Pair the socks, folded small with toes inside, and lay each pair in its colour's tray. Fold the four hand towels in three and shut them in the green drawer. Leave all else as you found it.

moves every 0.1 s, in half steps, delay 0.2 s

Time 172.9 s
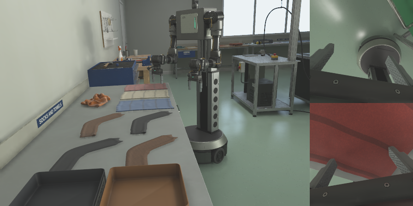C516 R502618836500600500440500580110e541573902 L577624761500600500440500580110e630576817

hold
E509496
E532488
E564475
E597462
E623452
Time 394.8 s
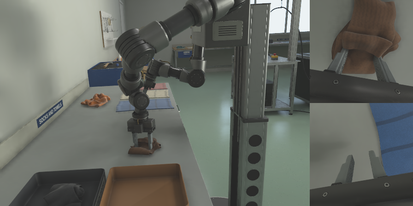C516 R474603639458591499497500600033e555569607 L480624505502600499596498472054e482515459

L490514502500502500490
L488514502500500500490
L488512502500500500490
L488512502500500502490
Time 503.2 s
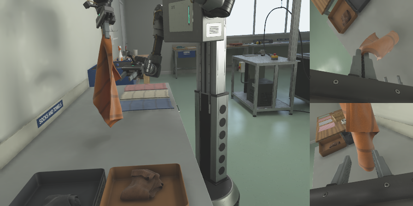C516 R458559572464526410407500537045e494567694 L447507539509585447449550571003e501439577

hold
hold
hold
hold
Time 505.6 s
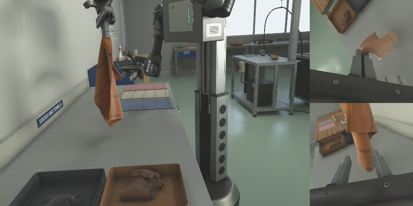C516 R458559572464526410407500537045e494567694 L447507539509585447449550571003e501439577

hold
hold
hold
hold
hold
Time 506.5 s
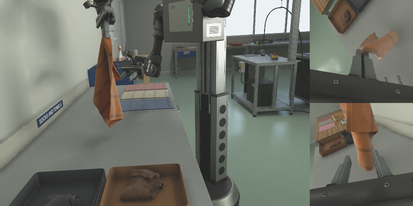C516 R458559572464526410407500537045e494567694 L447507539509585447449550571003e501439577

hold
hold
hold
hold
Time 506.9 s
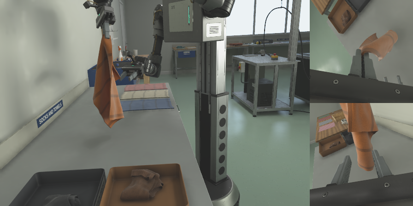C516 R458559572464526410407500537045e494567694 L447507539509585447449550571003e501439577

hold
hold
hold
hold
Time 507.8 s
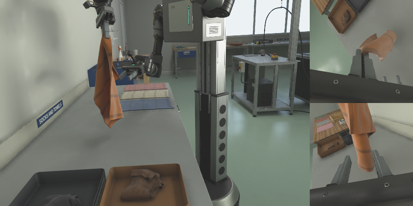C516 R458556570460527412409501542045e496567692 L446507540509584447449550571003e501439577

R499496497501504498497e462494496
R495486489502512497500e491490463
R499476476506522494500e514480421
R508478474508520496500e495476427
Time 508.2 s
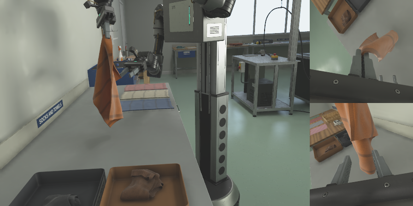C516 R459553567455530416412501548045e497566684 L447507539509585448449549571003e501439577

Re460478466
R503500495e437482494
Re431480500
R493494496502508497500e460476469
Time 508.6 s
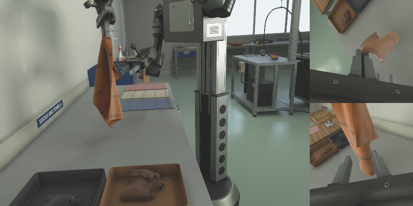C516 R461550563447534422418501557042e494562673 L448507538509585448449549571003e501439578

R496484481506520494497e507470423
R505482474508520496500e505464417
R509490482e460458445
R504498493e421452474
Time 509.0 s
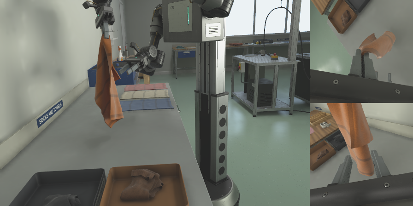C516 R459548561442537427422502563041e486557667 L446507540510584447450550570003e501439578

Re411444482
Re415438480
R495500504e422434480
Re431430478
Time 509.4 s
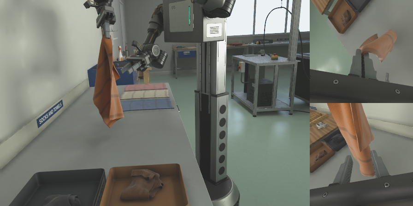C516 R460548560440538430424501565039e474548659 L447507539509585447449549571003e501439577

Re436426477
R504500498501500498500e443426477
Re450430481
Re458436487
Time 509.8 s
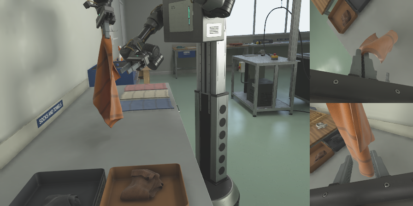C516 R460548560440538430424501565039e460534654 L447507539509585447449549571003e501439578

Re464446493
Re468452498
R502498497501502498500e477464499
R496492488505512496500e500480486
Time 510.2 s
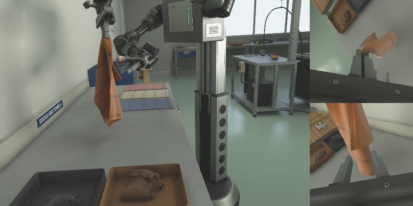C516 R460548560440538430425502566039e451520651 L447507539509584447449550571003e501439578

R493490481509524494497e524498470
R489492481511530491500
R485496483510530492500
R480500482505518496500
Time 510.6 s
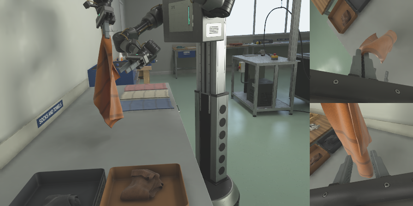C516 R458546557433542439432501574039e450515648 L447507539509585447449550571003e501439577

R478506483
R473512482
R471516483500500500496
R468522479
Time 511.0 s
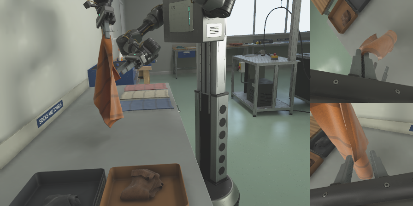C516 R454547553429546448441500581036e456519644 L447507539509585447449549571003e501439578

R471526479
R483518486
hold
hold
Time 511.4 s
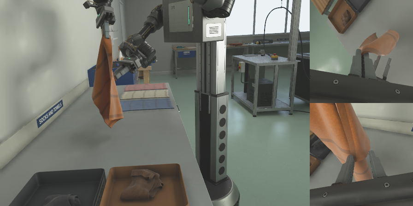C516 R448552549428547448441500581032e461527646 L447507539509585447449550571003e501439578

hold
hold
hold
hold
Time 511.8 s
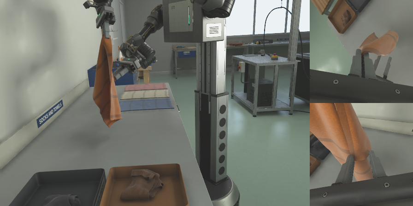C516 R448552549429547448441500581032e461528646 L447507539509585447449550571003e501439578

hold
hold
hold
hold
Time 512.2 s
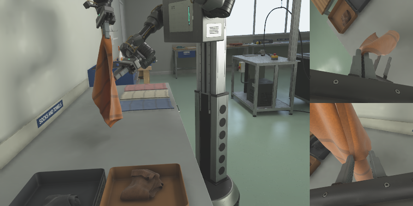C516 R448552549429546448441500581032e461528646 L447507539509585447449550571003e501439578

hold
hold
hold
hold
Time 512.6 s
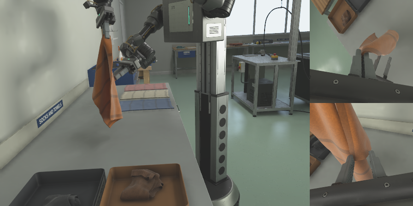C516 R448552549429546448441500581032e461528646 L447507539509585447449550571003e501439578

hold
hold
hold
hold
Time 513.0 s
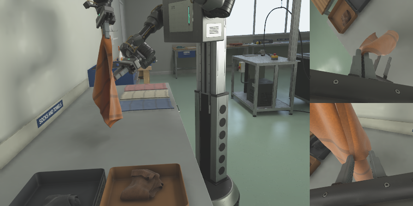C516 R448552549429546448441500581032e461528646 L447507539509585447449550571003e501439578

hold
hold
hold
hold
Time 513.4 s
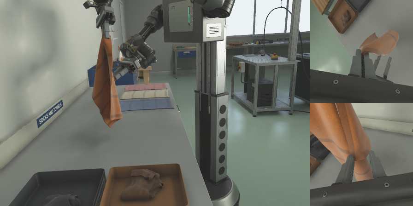C516 R448552549429546448441500581032e461528646 L447507539509585447449550571003e501439578

hold
hold
hold
hold
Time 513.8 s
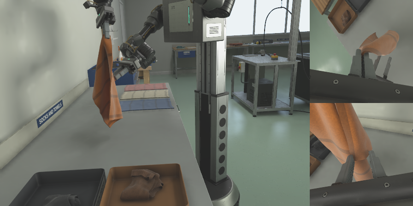C516 R448552549429546448441500581032e461528646 L447507539509585447449550571003e501439578

R511494505500500500503
R522488510500500500506
R527484513
R526484512500500500506
R526484512
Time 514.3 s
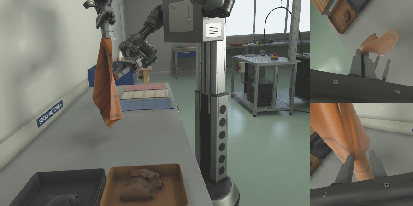C516 R451550551429546448441500581038e460526646 L447507539509585447449550571003e501439578

R524486511
R517490507501500498500
hold
hold
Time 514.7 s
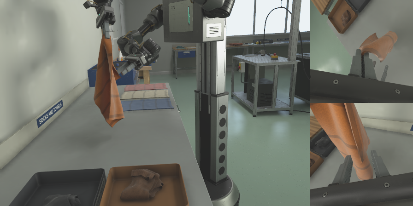C516 R455547553429546447441500581040e458520643 L447507539509585447449550571003e501439578

hold
hold
hold
hold
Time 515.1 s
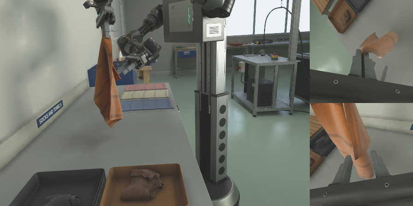C516 R456547553429547448441500581040e458520643 L447507539509585447449550571003e501439578

hold
hold
hold
hold
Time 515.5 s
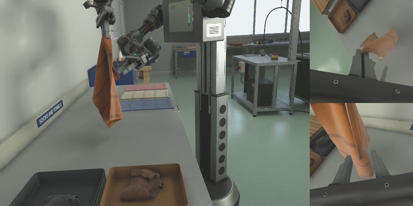C516 R456547553429547448441500581040e458520643 L447507539509585447449550571003e501439578

hold
hold
hold
hold
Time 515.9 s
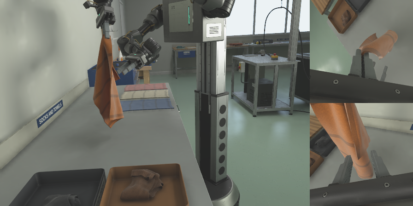C516 R456547553429547448441500581040e458520643 L447507539509585447449550571003e501439578

hold
hold
hold
hold
